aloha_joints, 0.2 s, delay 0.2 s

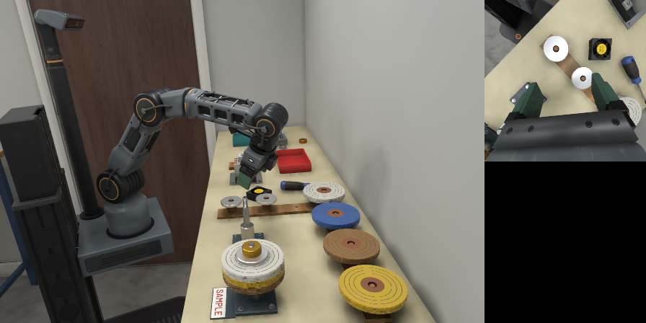R joints 46 30 71 13 104 7, 401 -295 147, -12 46 -88, 81 56 17, 82. Torso joints 376. Base. Camera 55 -1161 535, 32 88 -35, 93 -37 -8
[0.807, 0.530, 1.234, 0.235, 1.812, 0.126, 0.87, 0.376, 0.000, 0.000, 0.000]

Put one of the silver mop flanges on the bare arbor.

[0.827, 0.661, 1.157, 0.360, 1.828, 0.395, 0.87, 0.376, 0.000, 0.000, 0.000]
